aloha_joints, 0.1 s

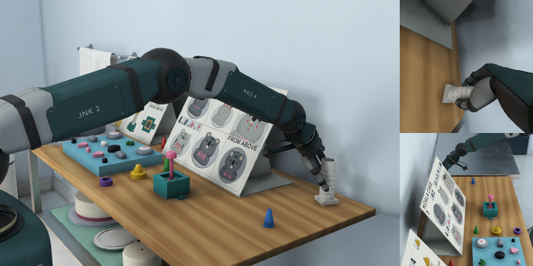R joints 4 69 47 19 -41, 864 -66 850, 22 -41 -88, 88 47 0, 29, tips 15 25 124, 21 68 125, 4 69 125. Torso joints 587. Base. Camera -116 -687 1285, 64 72 -27, 75 -66 1
[0.068, 1.196, 0.819, 0.335, -0.721, 0.30, 0.015, 0.025, 0.124, 0.021, 0.068, 0.125, 0.004, 0.069, 0.125, 0.587, 0.000, 0.000, 0.000]

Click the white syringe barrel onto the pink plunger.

[0.068, 1.179, 0.822, 0.349, -0.721, 0.14, 0.016, 0.041, 0.120, 0.020, 0.058, 0.123, 0.004, 0.063, 0.124, 0.587, 0.000, 0.000, 0.000]
